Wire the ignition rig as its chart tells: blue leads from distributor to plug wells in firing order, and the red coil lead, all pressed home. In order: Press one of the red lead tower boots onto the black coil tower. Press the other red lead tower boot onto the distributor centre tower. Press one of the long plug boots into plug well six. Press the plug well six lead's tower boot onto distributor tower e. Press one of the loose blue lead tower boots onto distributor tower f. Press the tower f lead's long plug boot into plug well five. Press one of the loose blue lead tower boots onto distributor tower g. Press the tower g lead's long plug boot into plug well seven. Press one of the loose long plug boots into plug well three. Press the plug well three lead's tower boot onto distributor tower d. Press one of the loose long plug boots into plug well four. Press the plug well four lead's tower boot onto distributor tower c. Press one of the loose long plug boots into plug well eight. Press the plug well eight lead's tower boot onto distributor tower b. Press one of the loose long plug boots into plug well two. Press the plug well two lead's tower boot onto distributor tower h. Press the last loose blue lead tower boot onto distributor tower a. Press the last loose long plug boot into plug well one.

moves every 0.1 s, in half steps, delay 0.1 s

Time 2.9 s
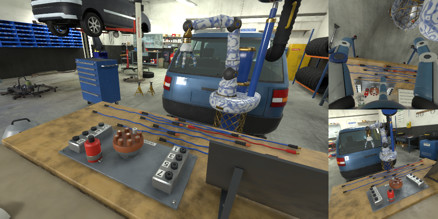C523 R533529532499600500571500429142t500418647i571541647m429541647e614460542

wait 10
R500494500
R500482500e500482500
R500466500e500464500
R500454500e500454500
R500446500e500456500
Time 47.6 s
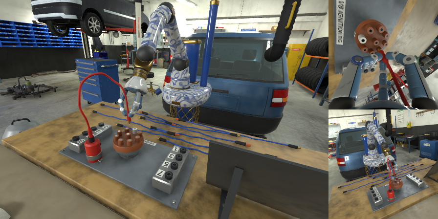C523 R463562378478584451456447428011t500489645i513508645m488506646e496459470

R494532487i481493489
R496524491m520496489
R499514496
R498506498i482493490
R498502500
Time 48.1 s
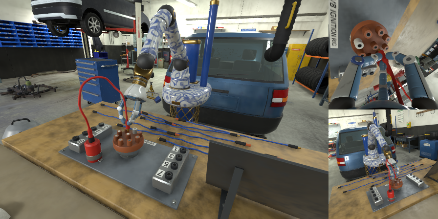C523 R462567375477584451456446428011t500489645i513508645m488507646e496463466

Rt500506497
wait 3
Rm520497489
hold
R502504500504500503500
R502508502506500503500
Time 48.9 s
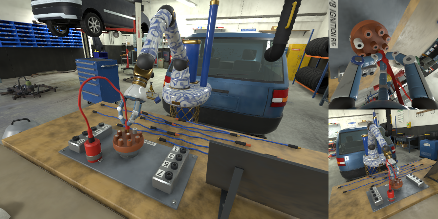C523 R462568375477584452456447428011t500489645i513508645m488507646e497463465

R502510502507500505500
R502508502509500506500t500505497
R502504500
R500502500
hold
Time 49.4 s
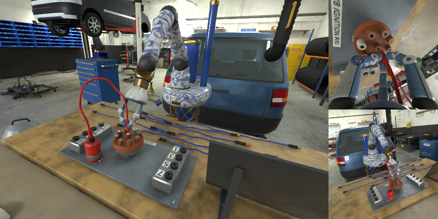C523 R462570376474586456458449425011t500489645i513508645m488507646e499464463

Rm521497489
Rt500505498
R500500500
R502502500499500506500
R502502500496500513500
R504502499495500515500
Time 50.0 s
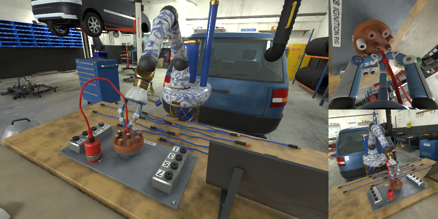C523 R462570376472585456459448425011t500489645i513507645m488507646e503464462

R504500499495502515500
R502498500
R502496500499500504500
hold
hold
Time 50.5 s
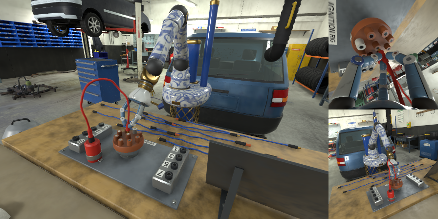C523 R463570376465581453464442427011t500489645i513507645m488507646e511464459

hold
R504502501
R506502503
R506502503
R502502500t500504498
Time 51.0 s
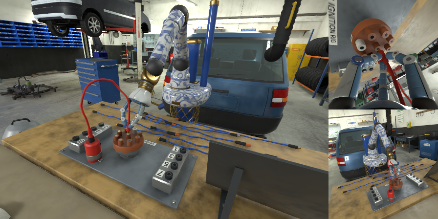C523 R464570376465581454464442427011t500489645i513507645m488507646e512464459

R496504497
R492508497
R492510499501500494500
R494510499504500491500
R494510499504500489500i481494489
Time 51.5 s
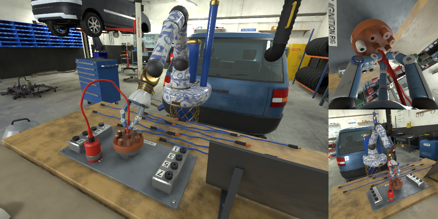C523 R463572376467582454462444427011t500489645i513508645m488507646e508465459

R496512499504500489500
R496514499502500488500
R496514499501498492500
R498512500503498494500
R500510500503500496500
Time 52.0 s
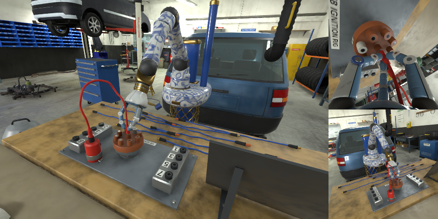C523 R462574376474586455458448425011t500490644i513509645m488508646e499466461

R500502498500500502500
R502500498499500504500
hold
R500502500t500503499
hold
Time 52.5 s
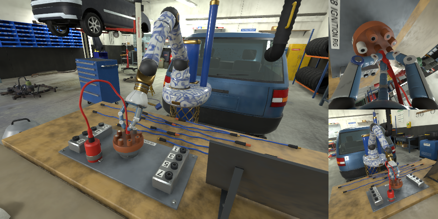C523 R462573376473585456458448425011t500489645i513508645m488508646e500465461

hold
hold
R500502500500500502500t500502499i488496494m512496494
Rt500501500i498499499m502499499
Rt500499500i501500500m500501500
Rt500498500i501501500m499501500
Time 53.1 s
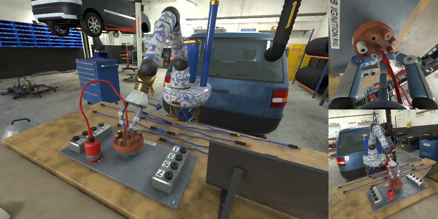C523 R462573376472585455459447426013t500489645i514509645m487508646e501465460

R500502498
R500500498
R499498496
R497496495
R497496495m502501499
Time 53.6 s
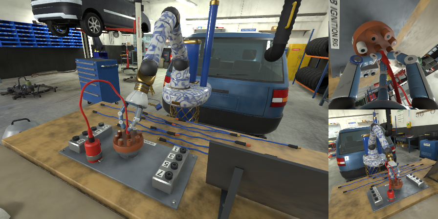C523 R462573375472585456459448425016t500487645i515510645m486508646e501466460

Ri499499500
Ri498499500
R498500500t500502499i498498500
Rt500503499i498499500
Rt500501499m502498499
